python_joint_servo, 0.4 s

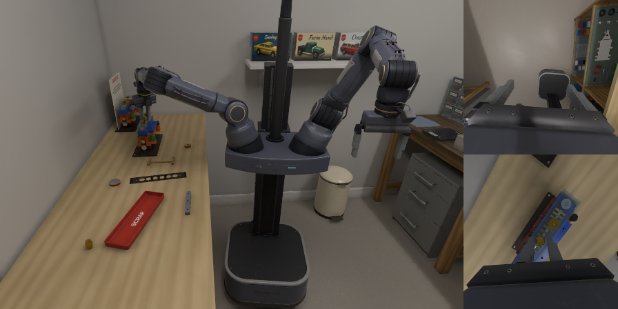R joints 66 45 -87 83 67 71 -21, -138 -680 172, -13 -16 -98, -76 65 0, 25. L joints -7 23 0 77 -20 83 10, 495 237 321, 0 0 -100, 0 -100 0, 110. Torso joints 572. Base. Camera 1243 -130 697, -88 -6 -47, -7 100 1
right.servo_j([1.150, 0.789, -1.521, 1.455, 1.164, 1.247, -0.358])
right.gripper.move(0.025)
left.servo_j([-0.130, 0.395, -0.004, 1.350, -0.348, 1.451, 0.178])
left.gripper.move(0.110)
torso.move(0.572)
base.move(0.000, 0.000, 0.000)

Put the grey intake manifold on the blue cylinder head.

right.servo_j([0.885, 0.719, -1.672, 1.628, 1.085, 1.231, -0.419])
right.gripper.move(0.020)
left.servo_j([-0.130, 0.395, -0.004, 1.351, -0.348, 1.450, 0.178])
